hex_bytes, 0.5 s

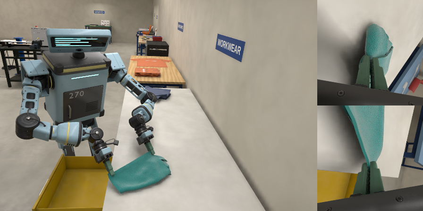R -195 751 877, 48 70 -53, 47 -71 -52, 3. L 2 754 1068, 49 71 -50, 48 -70 -52, 4. Base. Camera 1614, 2 39 92, 100 -5 0

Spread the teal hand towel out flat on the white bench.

7FC7E37FB800800800F617FA7E07FC7EC7FC7F9FB9800800800
